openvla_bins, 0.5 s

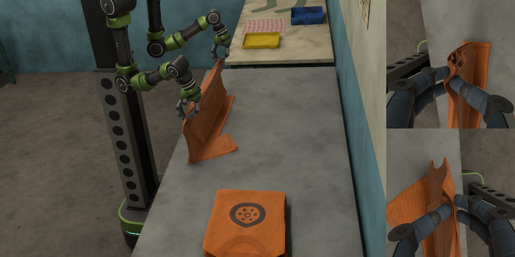R -27 -54 1942, -15 80 58, -96 -25 10, 2, tips 0 -7 145, 12 11 147, -12 12 147. L 141 -377 2433, -14 80 58, 92 32 -22, 0, tips 0 6 144, 12 -8 146, -12 -9 146. Base. Camera 1202, -12 -85 -52

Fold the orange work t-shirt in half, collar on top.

128 128 129 128 128 128 0 128 128 128 128 128 128 128 128 128 128 128 128 128 128 128 0 128 128 128 128 128 128 128 128 128 128 128 128
